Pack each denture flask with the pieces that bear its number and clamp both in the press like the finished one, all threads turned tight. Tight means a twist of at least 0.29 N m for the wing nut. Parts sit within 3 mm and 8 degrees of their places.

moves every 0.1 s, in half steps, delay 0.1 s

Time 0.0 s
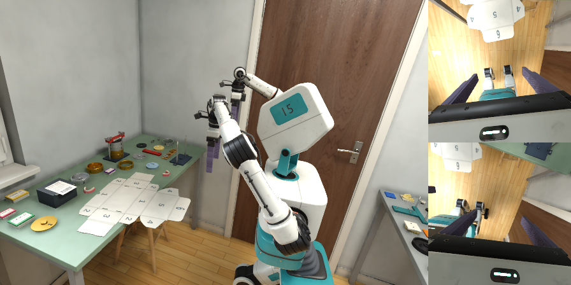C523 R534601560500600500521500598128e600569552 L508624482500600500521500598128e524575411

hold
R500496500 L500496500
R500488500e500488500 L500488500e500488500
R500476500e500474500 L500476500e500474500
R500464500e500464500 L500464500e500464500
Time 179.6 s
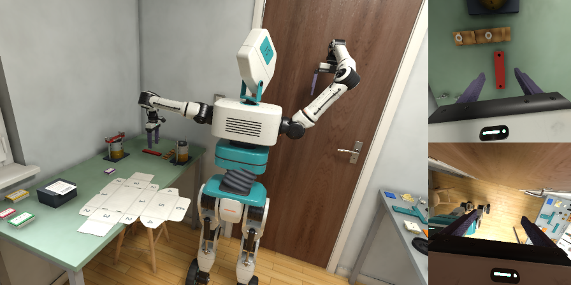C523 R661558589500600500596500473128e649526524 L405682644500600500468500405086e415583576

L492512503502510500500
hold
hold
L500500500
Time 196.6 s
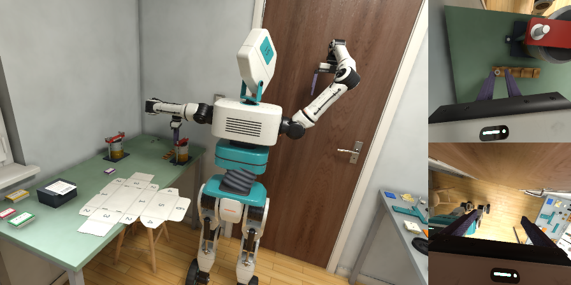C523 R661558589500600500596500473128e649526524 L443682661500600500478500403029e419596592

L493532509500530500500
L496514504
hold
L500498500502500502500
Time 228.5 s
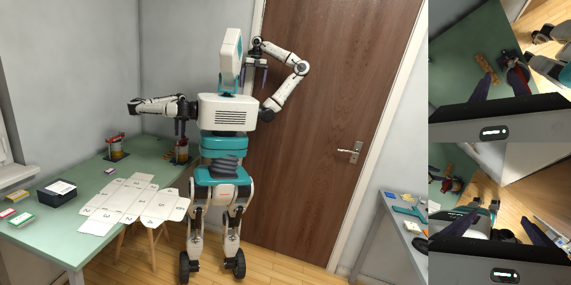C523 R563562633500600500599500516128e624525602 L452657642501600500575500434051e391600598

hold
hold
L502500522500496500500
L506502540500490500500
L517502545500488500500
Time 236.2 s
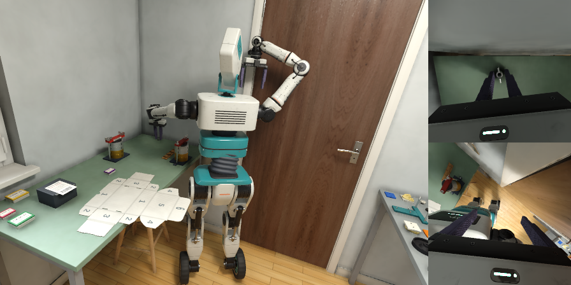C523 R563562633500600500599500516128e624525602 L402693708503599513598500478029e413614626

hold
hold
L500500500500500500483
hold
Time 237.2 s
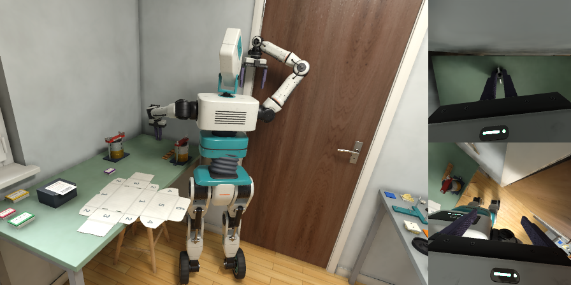C523 R563562633500600500599500516128e624525602 L402694709503599514598500478018e412613626

L502452498
L511430489500506500500
L526416479500512498500
L543416465500514498500
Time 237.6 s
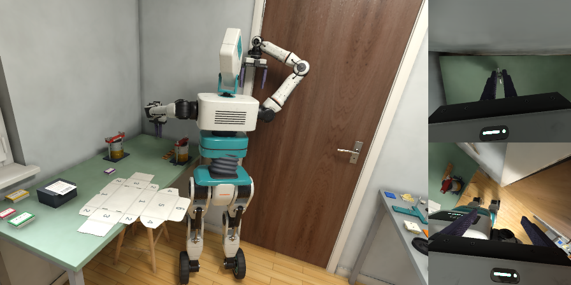C523 R563562633500600500599500516128e624525602 L404682707503599514597501475017e406609622

L559426452498514500500e461472458
L568436443498514500500
L574446438498514498500
L576452436498514498500
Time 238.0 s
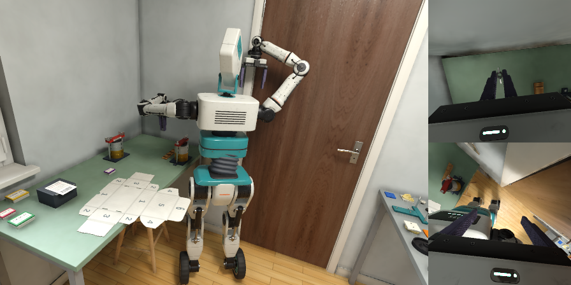C523 R563562633500600500599500516128e624525602 L417666696504599514594501465017e398604613

L578456434498514498500
L582462433498514498500
L582466433498514498500
L581468431498514498500
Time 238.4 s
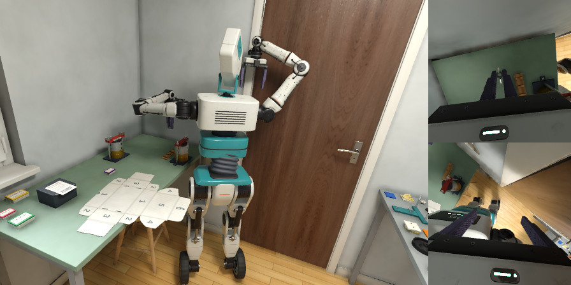C523 R563562633500600500599500516128e624525602 L434657682505599513590502456017e395602607

L583468431498514498500e496486496
L583472431498516498500
L584476433498516498500
L582480435498514498500
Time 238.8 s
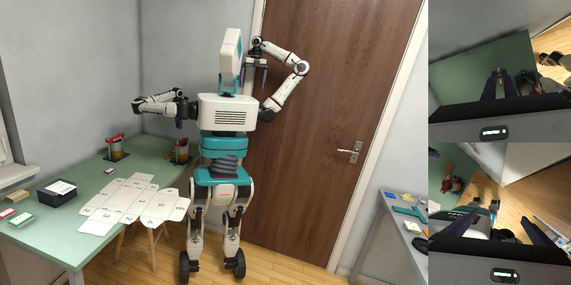C523 R563562633500600500599500516128e624525602 L452650667506599513584502446017e395600608

L574482440498512498500
L557488452498510498500
L541494468498506498500
L522498484
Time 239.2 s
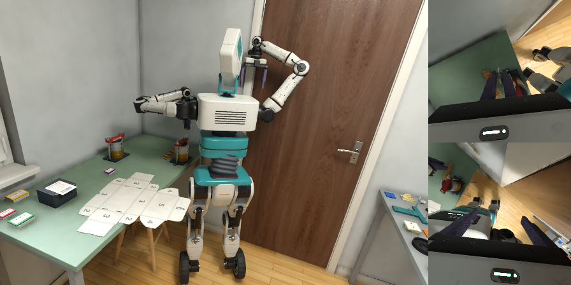C523 R563562633500600500599500516128e624525602 L467647655508599511579501439017e398600612

hold
hold
hold
B498500504
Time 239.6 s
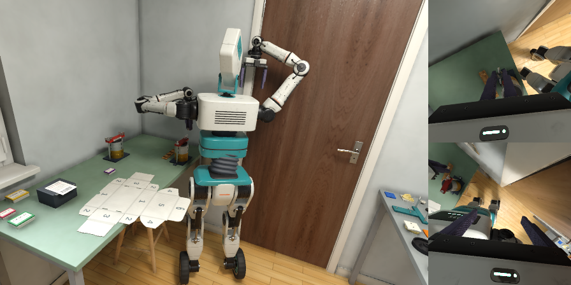C523 R563562633500600500599500516128e624525601 L468647654508599511579500439017e398600613

B494500517
B488500535
L498500496 B482499550
B478499559
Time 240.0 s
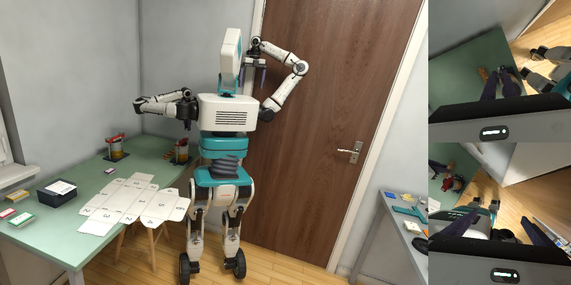C523 R559562633500600500597500524128e622525606 L462647646507599511584500445017e395600596

R500500498 L500498498 B477499563
B479499560
B482499552
R500500502 B486499538
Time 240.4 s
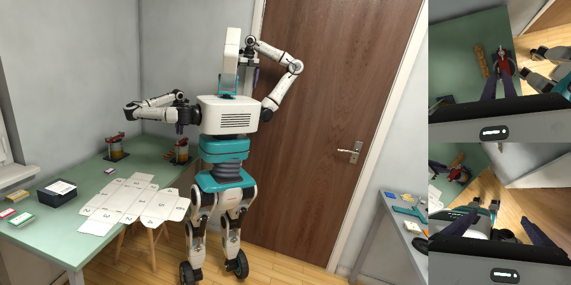C523 R549562628500600500590500543128e616525614 L451647621505599513593500463017e395600563

B492499521
hold
L500502504
hold
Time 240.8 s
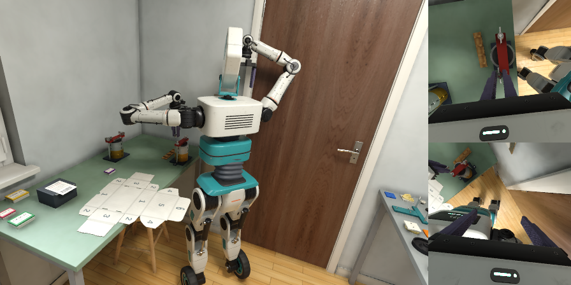C523 R547562627500600500589500546128e615525615 L450647616505599513594500467017e396600556

hold
R502500498
hold
hold
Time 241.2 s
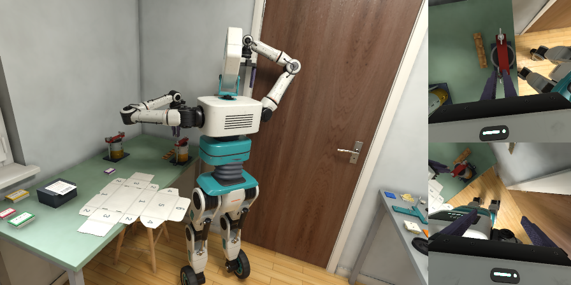C523 R547562627500600500589500546128e615525615 L450647617505599513594500466017e396600556

hold
hold
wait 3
L507508489
L514518478
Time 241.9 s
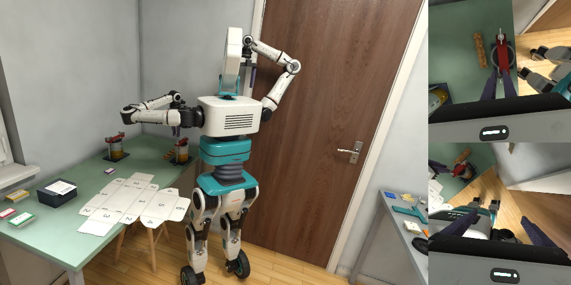C523 R548562627500600500589500546128e615525615 L451647616505599513594500466017e396600556

L514522478
L510522485
L505516491
L502510498
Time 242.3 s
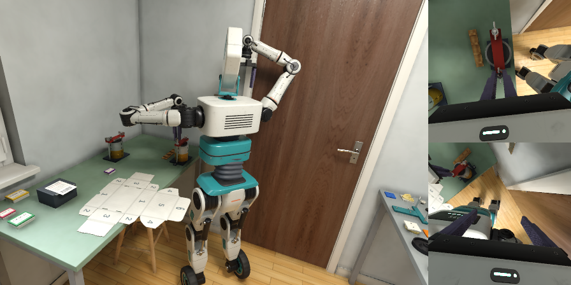C523 R547562627500600500589500546128e615525615 L453652613504599513594500466017e396602554

L500512500
L500516500
L500516500
L500516500500506500500
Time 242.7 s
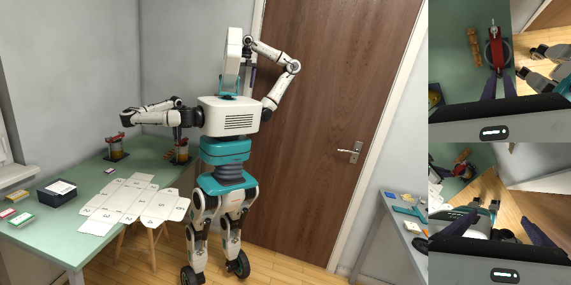C523 R547562627500600500589500546128e615525615 L453655613505599513594500466017e396603553

L500510500500538500500
L500502498500574500500
L500502498500590500500
L500502498500592500500
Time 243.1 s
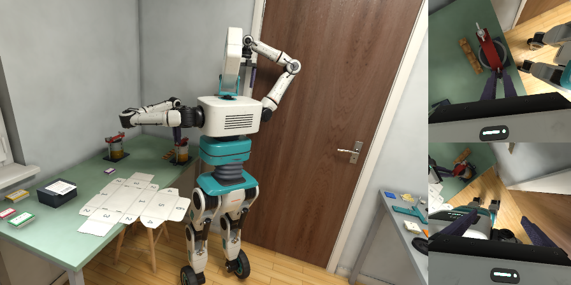C523 R548562627500600500589500546128e615525615 L453656613510599510570500428017e396604552

L500502498500592500500
L500502498500586500500
L500502498500554500500
hold
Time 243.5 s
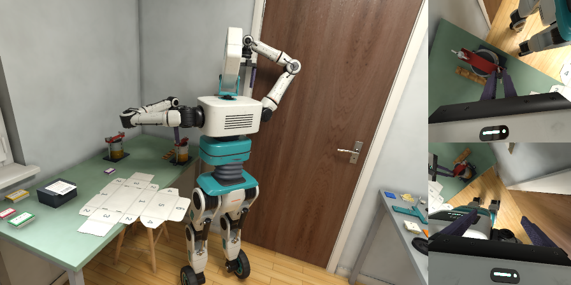C523 R548562627500600500589500546128e615525615 L453656612514599503518500402017e397604554

hold
hold
L500502500500500500533
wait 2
L500502500
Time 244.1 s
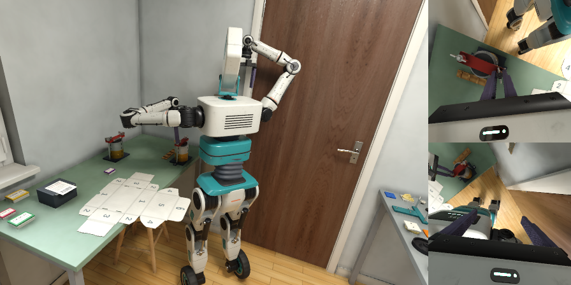C523 R547562627500600500589500546128e615525615 L453656612514599503518500402047e397604554

hold
hold
L486500503498494502500
L459502514498484504500
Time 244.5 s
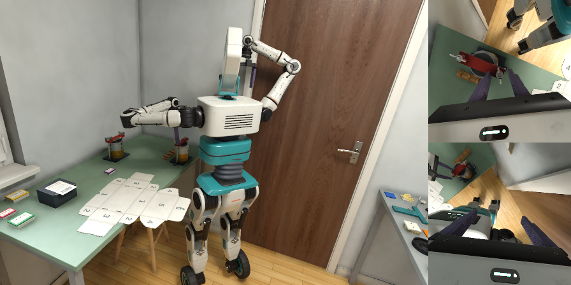C523 R548562627500600500589500546128e615525615 L452656613513599503520500402050e397604554

L450502523498476504500e497490492
L459500528498474504500e498490502
L477500533499476506500
L496500539499476508500
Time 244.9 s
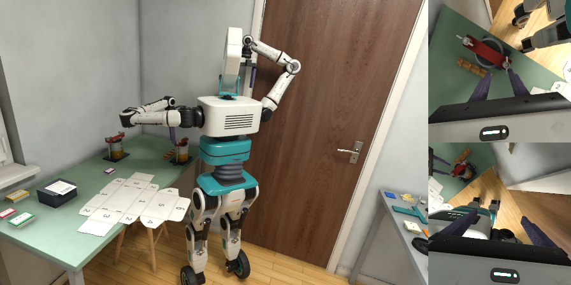C523 R547562627500600500589500546128e615525615 L444657617510599503535499406051e397603555

L516500539499474506500
L531500531499474506500
L540498518499476506500
L544500501498476504500
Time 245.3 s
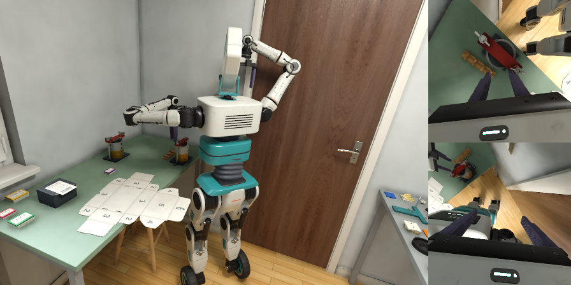C523 R547562627500600500589500546128e615525615 L449657624504600502554500416050e400604566

L535500484498474504500
L521500468498474504500
L507500455496476502500
L490500447496476500500
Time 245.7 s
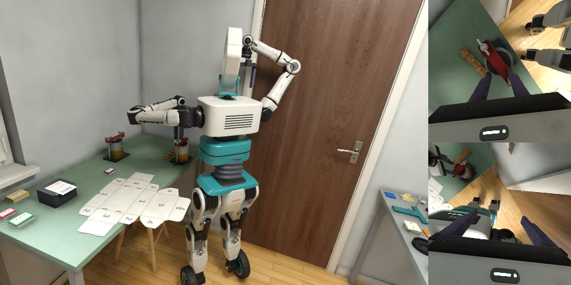C523 R547562627500600500589500546128e615525615 L453657619500600501569501428050e400604567

L473500451498476500500
L456502460498476500500
L451502475498474500500
L455500495500474500500
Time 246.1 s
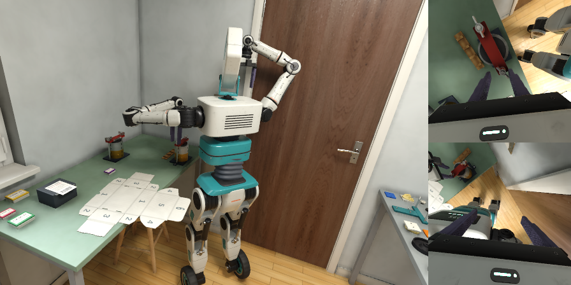C523 R548562627500600500589500546128e615525615 L447657611500600500580500440050e397603555

L463500514500476500500
L473500531500476500500
L490500541500476500500
L509500545500476502500
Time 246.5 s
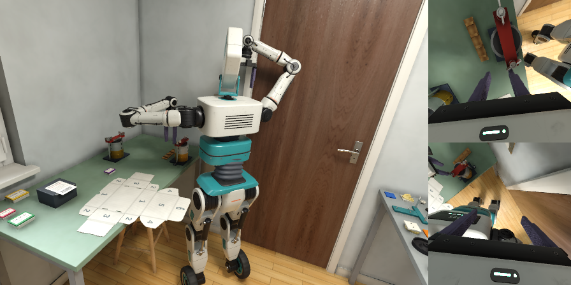C523 R547562627500600500589500546128e615525615 L440657614501600500590500456051e397603556

L522500538500474502500
L533500527500474500500
L537500506500476500500e509498527
L537500484502476500500
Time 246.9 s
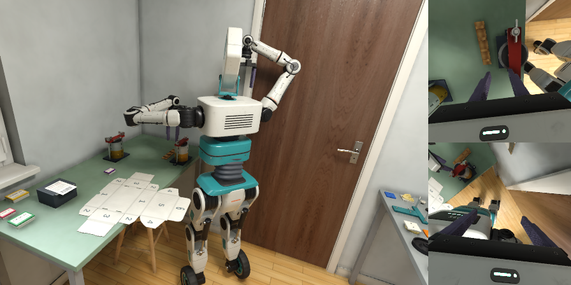C523 R547562627500600500589500546128e615525615 L445657621500600499597500474050e399604564

L531500467502476500500
L521500450500474498500
L506500443500474498500
L490500441498476500500
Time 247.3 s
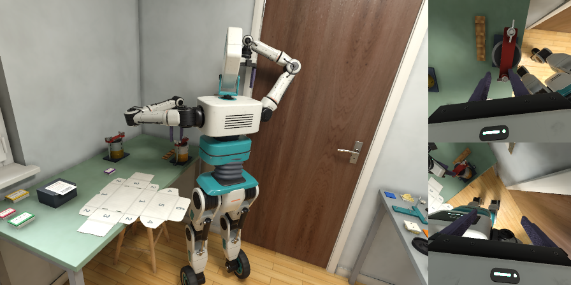C523 R548562627500600500589500546128e615525615 L450657612500600501600500496050e398604559

L477500452498476500500
L467500471498476500500
L463502490498476500500
L461502510498476500500
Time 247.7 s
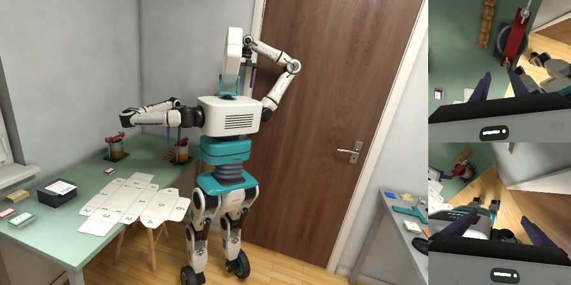C523 R548562627500600500589500546128e615525615 L446657605500600500599500512051e396603549

L469500527500476500500
L480500542500474500500
L495500547500474502500
L512500541500474502500
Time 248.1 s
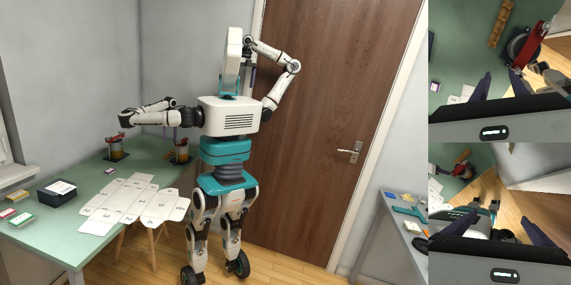C523 R547562627500600500589500546128e615525615 L440657612500600499594500533050e396604553

L519500526502480500500
L511498513
hold
hold
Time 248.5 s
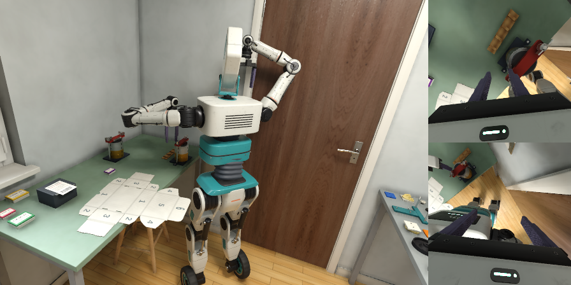C523 R547562627500600500589500546128e615525615 L443657615500600500591500541050e397604557

hold
L520500498500490500500
L539500492500480500500
L546500479500476500500
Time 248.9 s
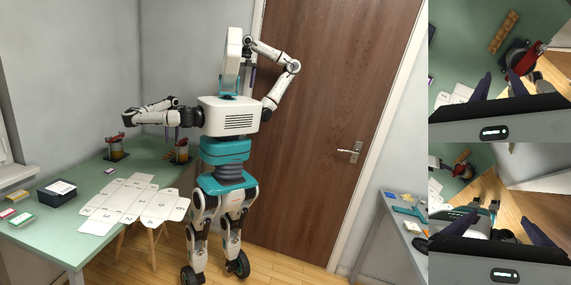C523 R547562627500600500589500546128e615525615 L446657615500600500588500548050e398605560

L542500463500474500500
L533502450500476498500e494496484
L518502444500476498500
L497500452500474500500
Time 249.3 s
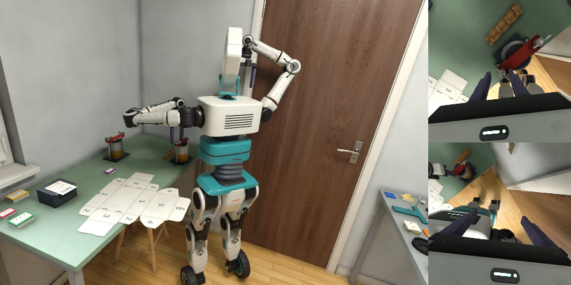C523 R548562627500600500589500546128e615525615 L453657607500600500578500562051e397605557

L482500464498476498500
L468500479498476498500
L459500494498476500500
L457500514498476500500
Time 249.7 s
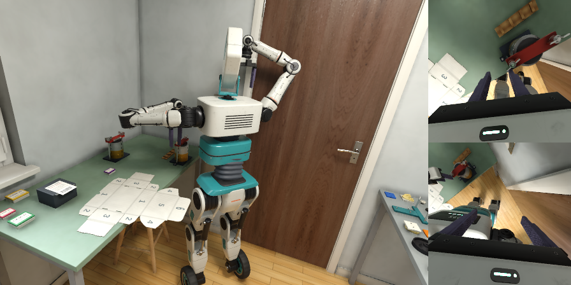C523 R548562627500600500589500546128e615525615 L449657601500600500565499576051e395603548

L463500530500474500500
L478500538500474502500
L498500538500474502500
L520500534500474502500
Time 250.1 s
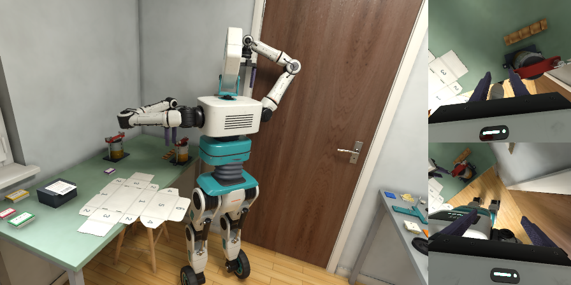C523 R547562627500600500589500546128e615525615 L443657607500600500550500587050e396604551

L535500527502474500500
L549500511502476500500
L556500494500476500500
L556500480500476500500
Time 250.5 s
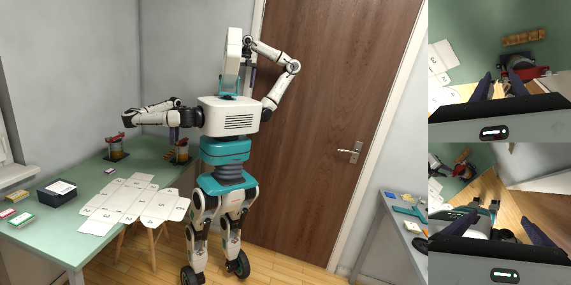C523 R547562627500600500589500546128e615525615 L450657610499600500532500595050e398606561

L547502467502476500500e501494510
L524502459500476498500e495478490
L504500459500476498500e489482473
L484500463498476498500e488490459
